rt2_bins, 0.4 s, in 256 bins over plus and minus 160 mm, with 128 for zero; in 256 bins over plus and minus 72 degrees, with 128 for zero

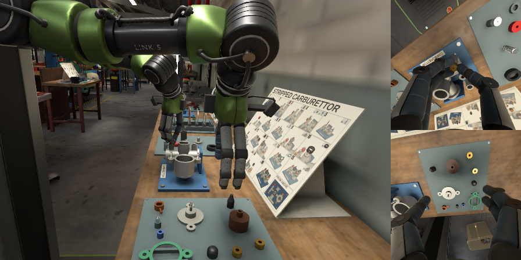R 480 -248 147, 0 0 -100, 0 -100 0, 99, tips 0 -59 145, 12 57 147, -12 57 147. L 374 74 87, -1 0 -100, 58 81 -1, 3, tips 0 10 145, 12 -10 146, -12 -10 146. Base. Camera 388 -641 331, 8 96 -28, 100 -7 6

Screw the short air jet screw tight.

0 128 128 128 128 128 128 54 128 128 128 128 128 128 128 128 128 129 126 128 128 128 48 255 128 127 127 128 129 127 128 130 127 128 128 128
